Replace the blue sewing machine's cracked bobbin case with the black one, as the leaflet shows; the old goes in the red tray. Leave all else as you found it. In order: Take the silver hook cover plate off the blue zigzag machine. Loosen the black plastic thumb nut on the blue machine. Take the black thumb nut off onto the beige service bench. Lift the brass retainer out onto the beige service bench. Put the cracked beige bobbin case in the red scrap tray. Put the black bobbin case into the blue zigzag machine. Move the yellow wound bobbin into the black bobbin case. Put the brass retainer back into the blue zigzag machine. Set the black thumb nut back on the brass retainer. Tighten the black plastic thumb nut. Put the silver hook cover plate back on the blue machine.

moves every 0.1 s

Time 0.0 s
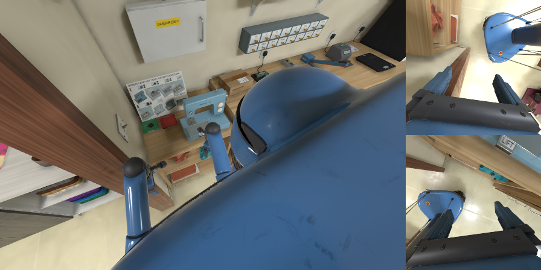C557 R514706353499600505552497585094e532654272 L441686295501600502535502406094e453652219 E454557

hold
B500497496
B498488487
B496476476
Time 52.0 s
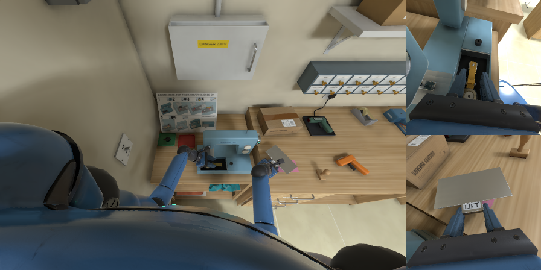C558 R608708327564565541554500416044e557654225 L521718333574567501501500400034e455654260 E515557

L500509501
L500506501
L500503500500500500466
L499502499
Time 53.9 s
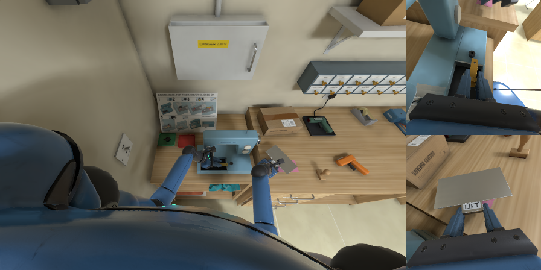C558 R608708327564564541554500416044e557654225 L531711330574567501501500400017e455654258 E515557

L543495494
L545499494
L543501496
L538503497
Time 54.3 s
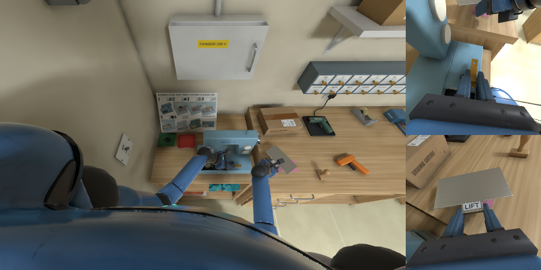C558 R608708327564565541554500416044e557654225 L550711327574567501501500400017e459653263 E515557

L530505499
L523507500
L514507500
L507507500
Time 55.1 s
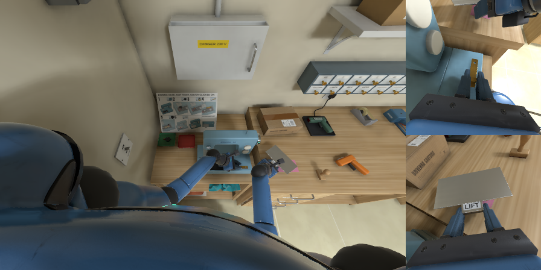C558 R608708327564564541554500416044e557654225 L560716327574567501501500400017e466652269 E515557

hold
hold
hold
hold
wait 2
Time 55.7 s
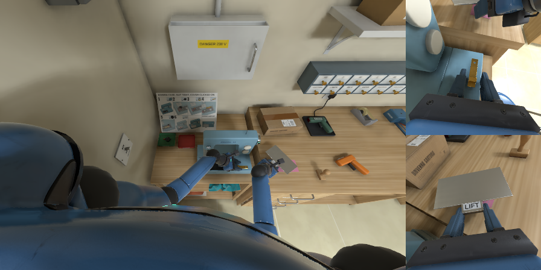C558 R608708327564565541554500416044e557654225 L559716327574567501501500400034e466652269 E515557

L499496500
L498492500
L492489500
L484488499500500500511
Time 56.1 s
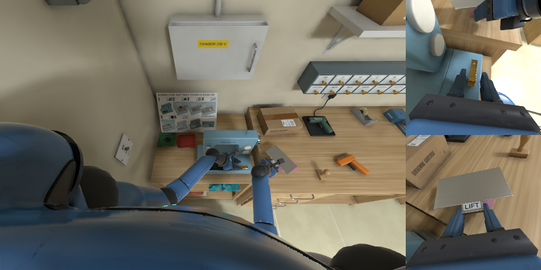C558 R608708327564565541554500416044e557654225 L558713327574567501501500400034e464652268 E515557

L473489500
L464491500
L458496501
L455500502
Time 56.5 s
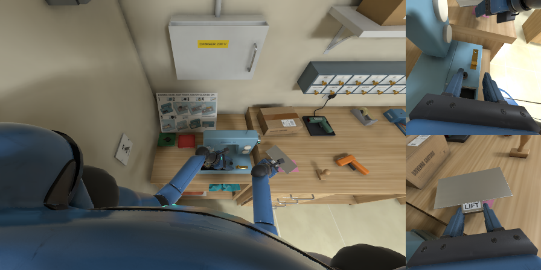C558 R608708327564565541554500416044e557654225 L545709327574567501501500400045e457654261 E515557

L453503502
L454505503
L458507505
L463508506
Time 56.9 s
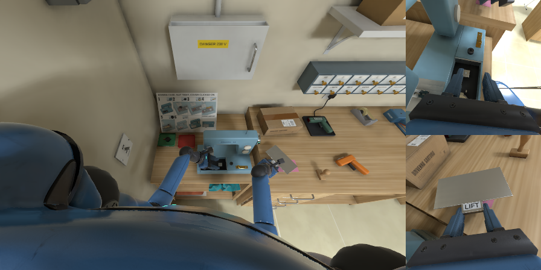C558 R608708327564565541554500416044e557654225 L523711329575567501501500400045e453654255 E515557

L471509508
L480510509
L488508508
L493505505
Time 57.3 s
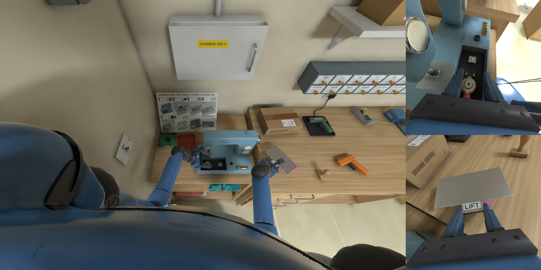C558 R608708327564565541554500416044e557654225 L514715332575567501501500400045e454654256 E515557

L497503502
hold
hold
hold
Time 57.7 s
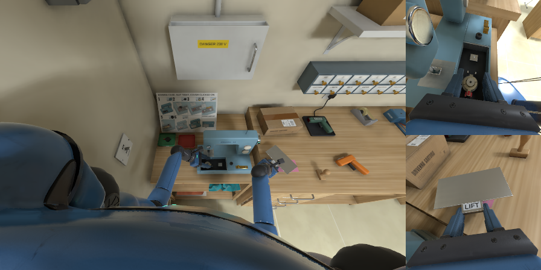C558 R608708327564565541554500416044e557654225 L512716333574567501501500400045e454654257 E515557

hold
L499503501
L499506501
L500508501
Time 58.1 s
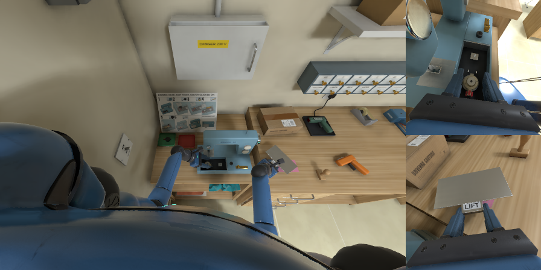C558 R608708327564565541554500416044e557654225 L512717333574567501501500400045e454654258 E515557

L500510501
L499510500
L499509500
L500506500
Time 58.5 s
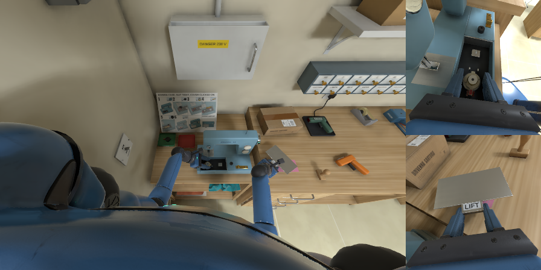C558 R608708327564565541554500416044e557654225 L512722333574567501501500400045e454654260 E515557

L500503500500500500460
L500502500500500500460
L500501500500500500460
hold
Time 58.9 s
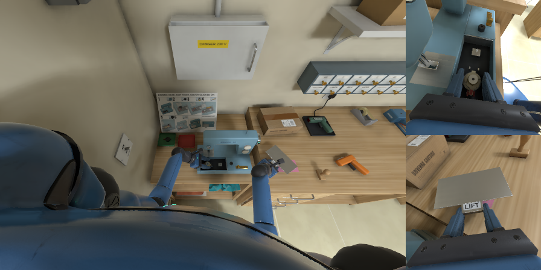C558 R608708327564565541554500416044e557654225 L512723333574567501501500400036e454654260 E515557

L500500500500500500460
L500500500500500500490
L500500500500500500490
L500500500500500500490
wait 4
L500497500
L500493500
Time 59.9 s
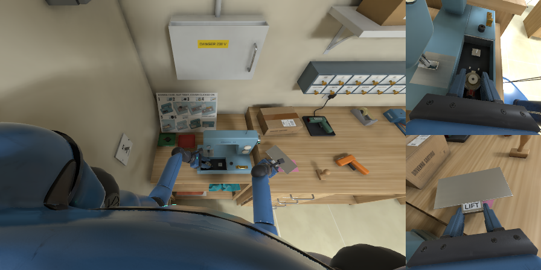C558 R608708327564565541554500416044e557654225 L512722334574567501501500400035e454654260 E515557

L499488499500499500500
L497484499500497500500
L495483499500493500500
L491483500500490500500
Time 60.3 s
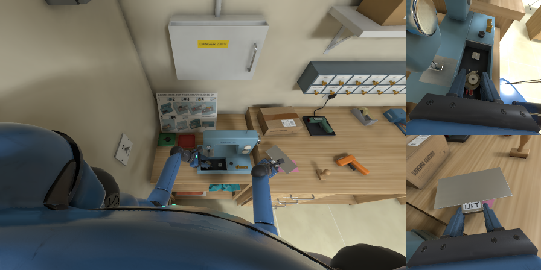C558 R608708327564565541554500416044e557654225 L511717333574567503505500400035e453654255 E515557

L485486500500486500500
L480491501501483500500
L474495502501483500500
L470498503500483500500
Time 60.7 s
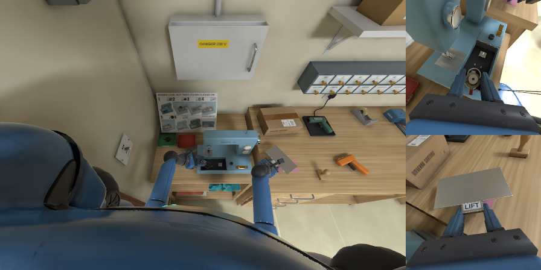C558 R608708327564565541554500416044e557654225 L504712334571567520527500404035e452653244 E515557

L470500504500483500500
L471501506500483500500
L474501512500482500500
L479502517500482500500
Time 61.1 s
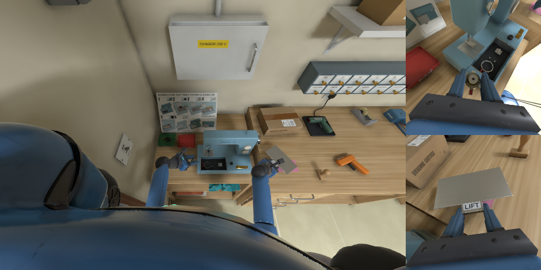C558 R608708327564564541554500416044e557654225 L489712337563567540554500416035e454652236 E515557

L484503523500483500500
L487503528500483500500
L489504531500482501500
L489503531501482501500
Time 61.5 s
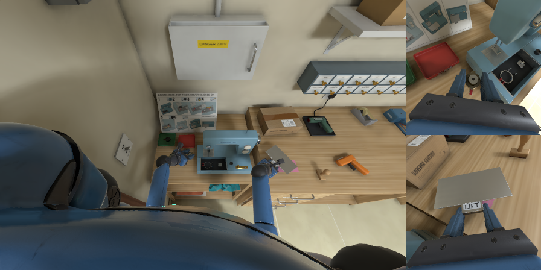C558 R608708327564565541554500416044e557654225 L483713349550567555575500433035e453652240 E515557

L489503530501483500500
L489503530500483500500
L489505531500484500500
L488507532500486500500
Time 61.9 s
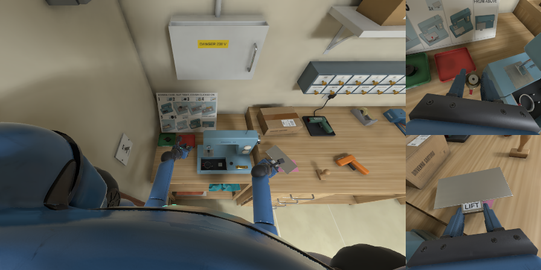C558 R608708327564564541554500416044e557654225 L478715363534567566589500455035e453653248 E515557

L487512534500490500500
L487515535500493501500
L490517531
L493517524
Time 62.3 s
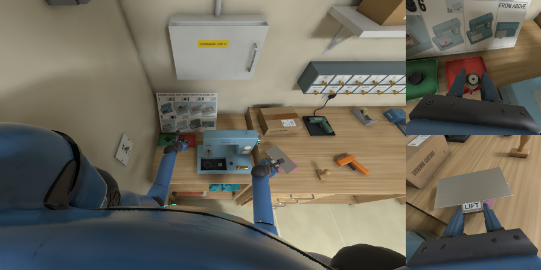C558 R608708327564565541554500416044e557654225 L473722378526567570594500465035e454653262 E515557

L496512515
L499506507
L500503502
L500501501
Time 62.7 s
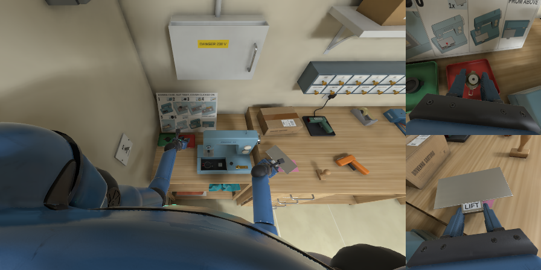C558 R608708327564565541554500416044e557654225 L472726382526567570594500465035e454653269 E515557

hold
hold
hold
L500501499
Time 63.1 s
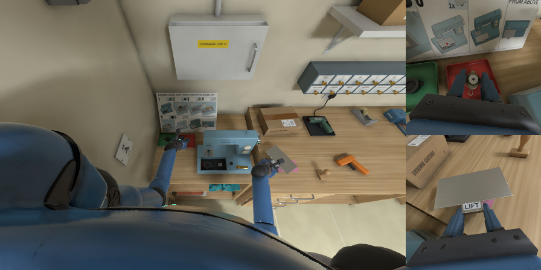C558 R608708327564565541554500416044e557654225 L472726383526567570594500465035e454653269 E515557

L500503499
L500505500
L500506500
L500507500
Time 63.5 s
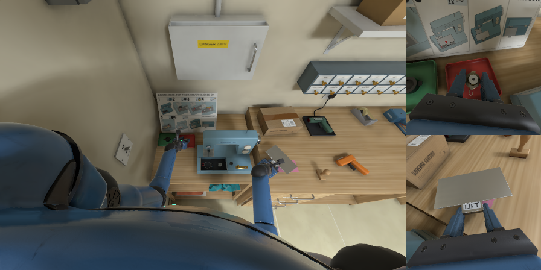C558 R608708327564565541554500416044e557654225 L472728383526567570594500465035e454652271 E515557

L500507499
L500505500
L500503500500500500513
L500502500
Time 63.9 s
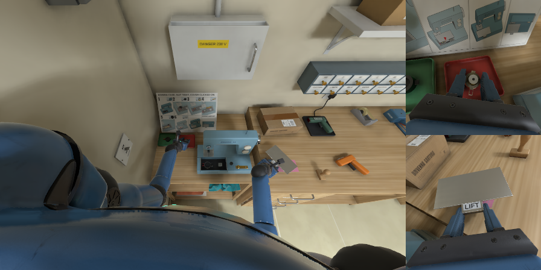C558 R608708327564565541554500416044e557654225 L472731383526567570594500465035e454652272 E515557

hold
hold
hold
hold
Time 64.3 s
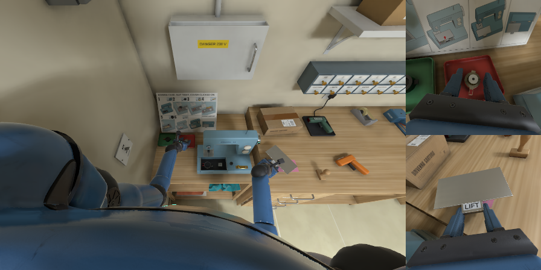C558 R608708327564565541554500416044e557654225 L472731383526567570594500465048e454652272 E515557

hold
hold
hold
L500496500
L500491500
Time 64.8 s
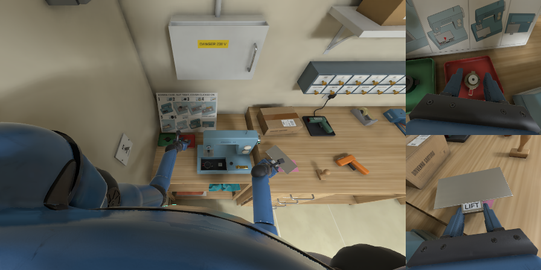C558 R608708327564565541554500416044e557654225 L472730383526567569594500465048e454652272 E515557

L499486500500502502500
L497483500499505505497
L494483500497510510500
L492484500496514515500
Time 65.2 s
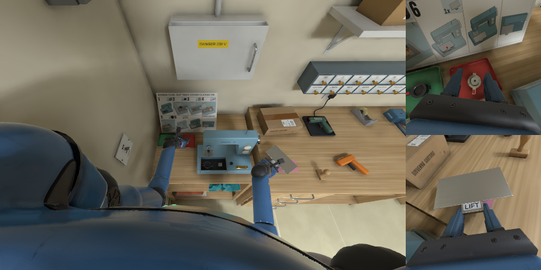C558 R608708327564564541554500416044e557654225 L470723383525572565588510454048e454653270 E515557

L490486501496518519500
L488488501495520521500
L487490500493521522500
L486492500493521523500
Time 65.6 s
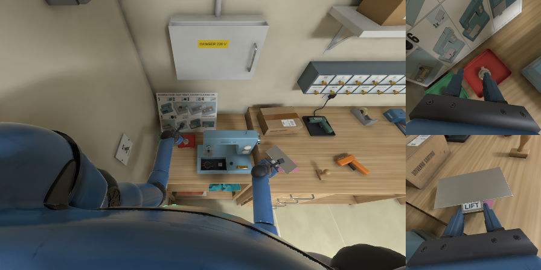C558 R608708327564564541554500416044e557654225 L466718383519583553567528431045e454652274 E515557

L484496500493520523500
L481500500492520523500
L476505498491520523500
L472507498491519523500
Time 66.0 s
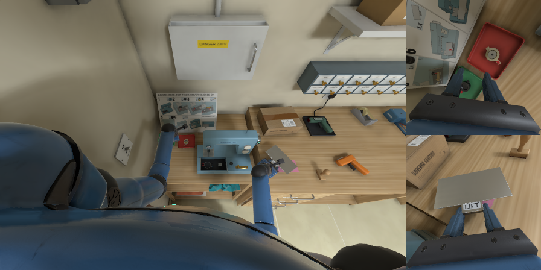C558 R608708327564565541554500416044e557654225 L455719382500593537525536410045e454650281 E515557

L469506499490518523500
L469505501489518524500
L472505502489517524500
L477505503489516524500
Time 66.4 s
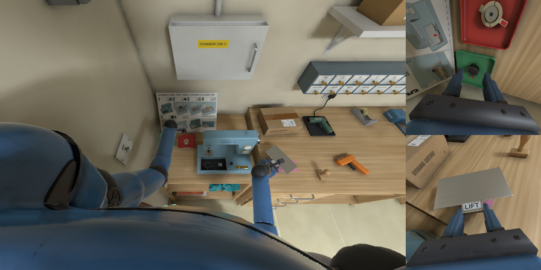C558 R608708327564564541554500416044e557654225 L442721383474593525488522403045e455647290 E515557

L484505505489514523500
L490506505489512521500
L495505504492509515500
L498503503495506509500
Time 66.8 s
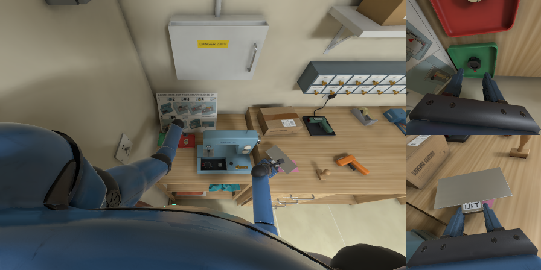C558 R608708327564565541554500416044e557654225 L438724385453586518468502405045e458641300 E515557

L500501501498503505500
L500500500
L500500499500500501500
hold
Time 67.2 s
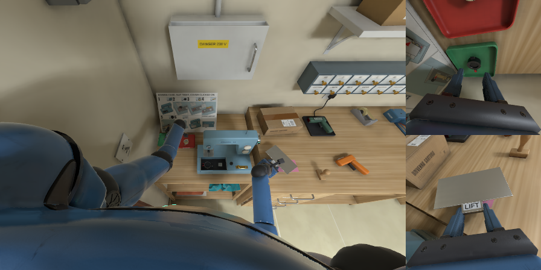C558 R608708327564564541554500416044e557654225 L438724385450585518466500406045e459640303 E515557

hold
hold
L498503501
L497506501
L496509502
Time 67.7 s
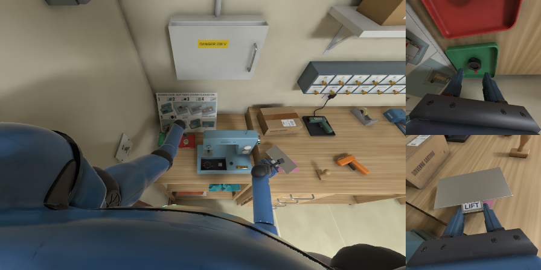C558 R608708327564565541554500416044e557654225 L438725386450585518466500406045e459639304 E515557

L495511502
L496511502
L498510500
L499506500
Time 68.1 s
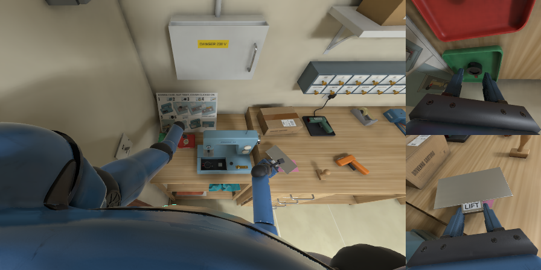C558 R608708327564565541554500416044e557654225 L436730386450584518466500406045e459635310 E515557

L499503500500500499460
L500502500500500499460
L500502499500500500460
hold
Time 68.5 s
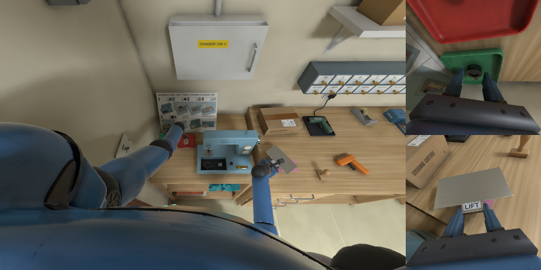C558 R608708327564565541554500416044e557654225 L436732386450585518467500406037e459633313 E515557

L500499500500500500463
L500500500
hold
hold
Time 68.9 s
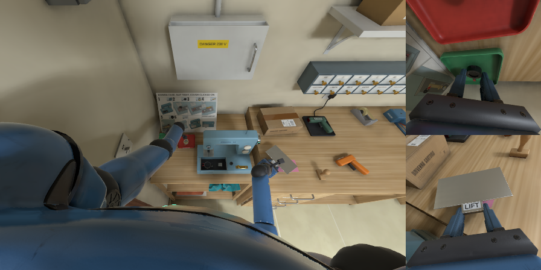C558 R608708327564565541554500416044e557654225 L436732386450585518466500406034e459633313 E515557

hold
L500497500
L500493499
L500486494
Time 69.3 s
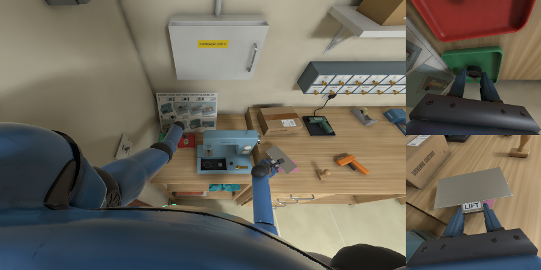C558 R608708327564565541554500416044e557654225 L436729386450585518467500406034e459635310 E515557

L501480488
L505476480
L509474473
L515476466
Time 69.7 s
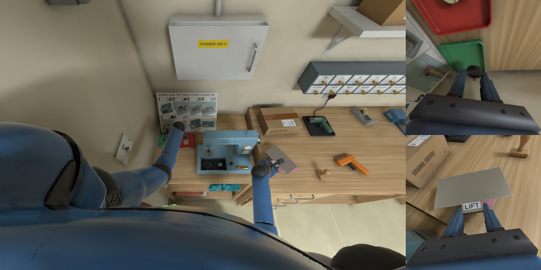C558 R608708327564564541554500416044e557654225 L438720378451585518466501406034e458646292 E515557

L521480462
L526486460
L529492458
L530496457
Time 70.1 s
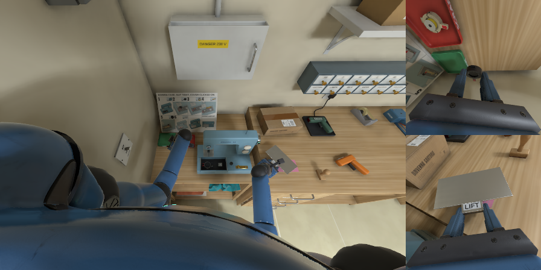C558 R608708327564565541554500416044e557654225 L451713358450585518466500406034e458652273 E515557

L530497457
L531497457
L532498457
L533499462
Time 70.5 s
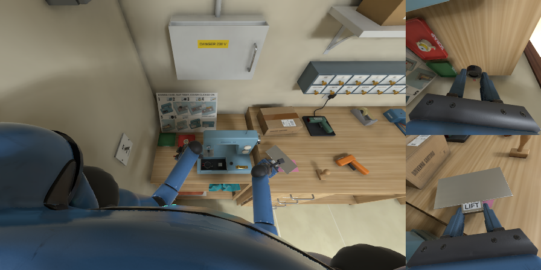C558 R608708327564564541554500416044e557654225 L465712340450585518466501406034e456654260 E515557

L536499468
L541500477
L545502485
L545503491
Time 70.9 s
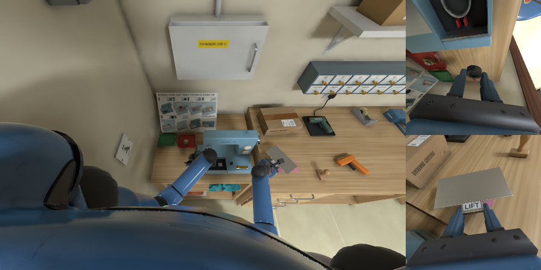C558 R608708327564564541554500416044e557654225 L483712331450584518466500406034e458654260 E515557

L543504495
L539504498
L535504501
L530506504
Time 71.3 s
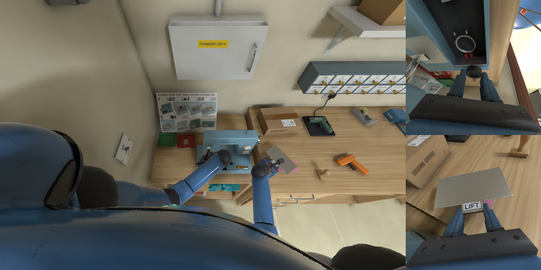C558 R608708327564565541554500416044e557654225 L500714330450584518466500406034e468652268 E515557

L524508505
L518510506
L513510507
L508508506
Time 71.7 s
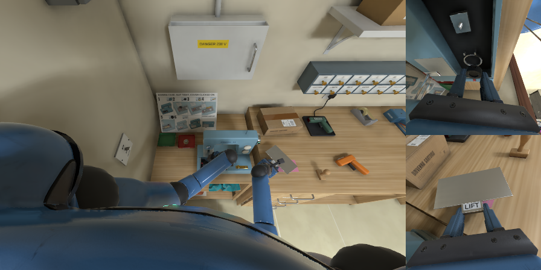C558 R608708327564565541554500416044e557654225 L507718333450585518467500406034e476649273 E515557

L505504504
L503502502
L501501501
hold
hold
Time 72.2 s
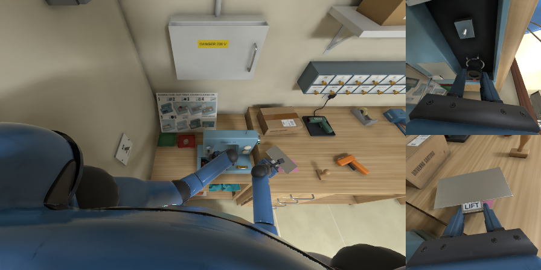C558 R608708327564565541554500416044e557654225 L508719334450585518466500406034e478648275 E515557

hold
L500500499500498500500
L501501499500495500500
L501502499500494500500
L501503499500494500500
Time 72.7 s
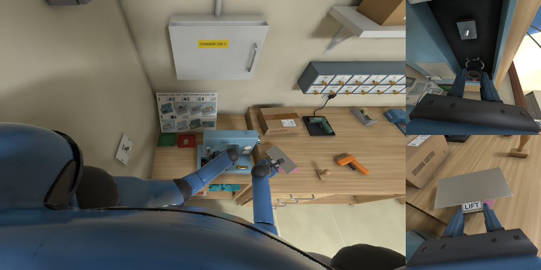C558 R608708327564565541554500416044e557654225 L509720334449585515472500404034e479647276 E515557

L502504499500495500500
L501505500500497500500
L500506500
L500505500
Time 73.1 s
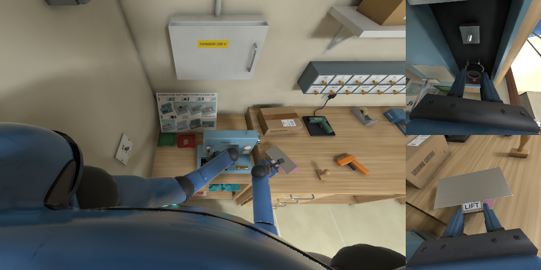C558 R608708327564565541554500416044e557654225 L509723334448585512477500403034e481646278 E515557

L500503500
L500502499
L500502499
L500501500500499500500
